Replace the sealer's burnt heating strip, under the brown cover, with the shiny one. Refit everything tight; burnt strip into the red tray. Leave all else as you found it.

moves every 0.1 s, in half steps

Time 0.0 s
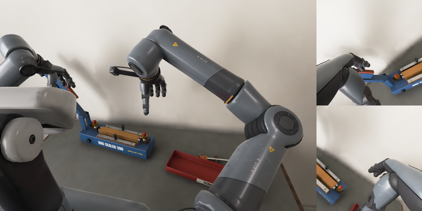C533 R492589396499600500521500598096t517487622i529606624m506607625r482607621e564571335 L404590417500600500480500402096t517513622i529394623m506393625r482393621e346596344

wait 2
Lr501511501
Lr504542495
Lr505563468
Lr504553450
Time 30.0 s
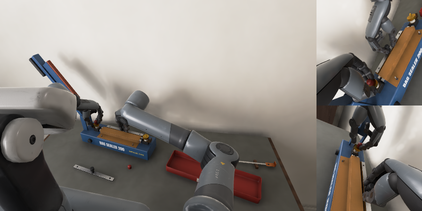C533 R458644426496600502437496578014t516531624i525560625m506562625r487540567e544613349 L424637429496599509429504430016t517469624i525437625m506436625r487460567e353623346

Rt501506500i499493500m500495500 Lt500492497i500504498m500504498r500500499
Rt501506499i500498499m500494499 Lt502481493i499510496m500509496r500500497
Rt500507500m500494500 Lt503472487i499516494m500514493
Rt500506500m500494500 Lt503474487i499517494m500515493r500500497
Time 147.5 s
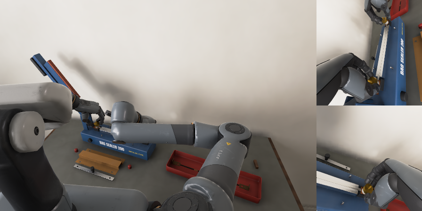C533 R484640407502600503563496578021t510530623i525566625m506568626r487540558e554599356 L424639432497598521406504465017t527469623i526430625m506441622r487459558e349614347

R502500498t503494500i500504499m500504499r500500503 Li500498500m500491502
Rt505493500i500504499m500501499r500500505 Lt498501499i500499500m500492502
Rt505496500i500504499r500499506 Li500502500m500495500
R498500500t503499501i500501501m500499500r500500505 L496502501m500499500
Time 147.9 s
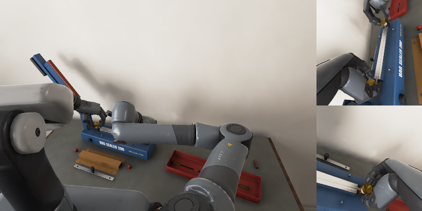C533 R484640407502600503563496578030t515524623i526570624m506569625r487540563e554600356 L425640431497598520406504466023t525470622i526430625m506432624r487459558e349614347

R498500500t502501501r500500504 L496500501500498500500t501500500m500502500
Lt501500500m500503500
Rt501501500i500499500 Lt496503501m500500501r500501504
Lm500499500
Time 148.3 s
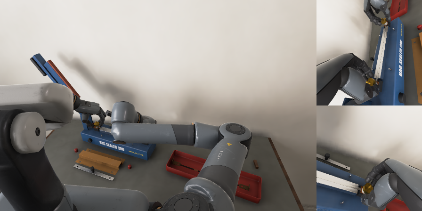C533 R484640407502600503562496578028t517525624i526569625m506569625r487540566e553600356 L424640431496598520407504465023t524471622i525431625m506433624r487460560e349614347

hold
R500494500e502486500 L502494500m500499500
R502482500e504466499 L502482500
R502470498e504452499 L500464498t499501501r500500501e501494504
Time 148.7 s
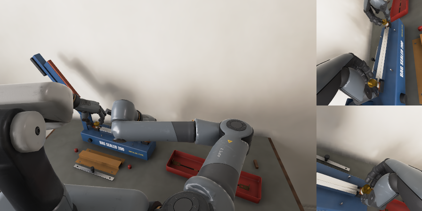C533 R484637407502600503562496578027t517525624i525569625m506569625r487540567e554596356 L424637431496598520407504465025t521473623i525431625m506432624r487460562e349614347

R497460495500496500500e502446498 L495444495t497502501m500499500r500500503e499482506
R489464486500488500500e506446492 L482440484498492498500t497502501r500500504
R480482474500476500500e508458490 L458464460493478497500t497501500m500499500
R474498465500468500500e513470487 L440488442492468494500r500500502
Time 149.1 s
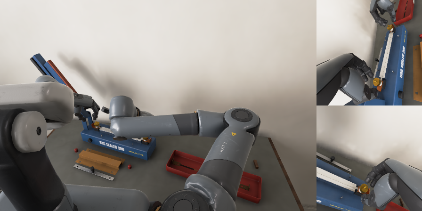C533 R481632403501600504552496585027t517525624i525569625m506569625r487540567e555586354 L418628425496598517411504455027t518475624i525431625m506431624r487460566e346609344

R468502460500464500500 L432498435492464494500
R470506460500462498500 L435508439490464494500r500500501
R471506461502462500500 L445520449490466494500t499501500
R473508463500464500500 L461542462493476495500
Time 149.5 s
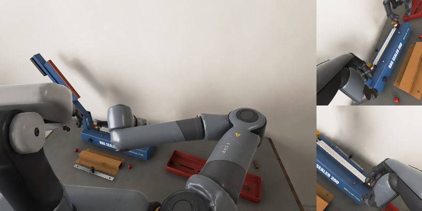C533 R474633395501600505526495596027t517525624i525569625m506569625r487540567e558584352 L405631412498599511426506433028t517475623i525431625m506431624r487460567e335600323

R472508465500464500500e513516493 L474572475496488499500
R473512469500462500500 L485590487
R477518472500462500500 L493594495
R482526475500470500500 L500580500
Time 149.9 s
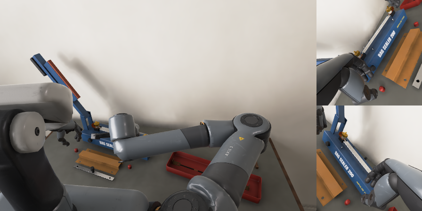C533 R469636388500600505499495600027t517525624i525569625m506569625r487540567e561587350 L402649410498600510428505431028t517476623i525431625m506431624r487460567e333603316

R485538477500482500500e504544501 L502556500
R486556483500492500500e495564507 L500532500e502512502
R492572490 Le500504498
R497572497
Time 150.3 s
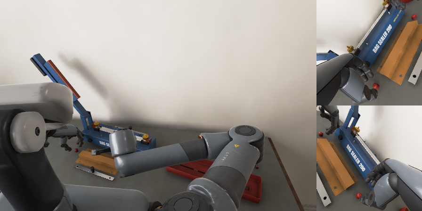C533 R467649385500600505494495600027t517525624i525569625m506569625r487540567e560598351 L403655410497599510428505431028t517476623i525431625m506431624r487460567e334606316

R500552498
R500528498
R500512500
L500500500
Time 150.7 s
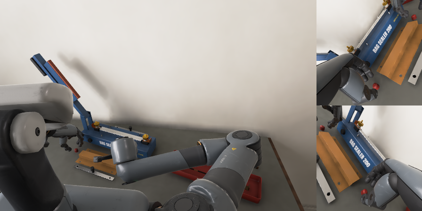C533 R467655385500600505494495600027t517525624i525569625m506569625r487540567e560602351 L403655410497599510428505431028t517476623i525431625m506431624r487460567e334607316

hold
hold
R506510501 L498512500
R508520500 L498522500500500498500
R506528501 L498528500
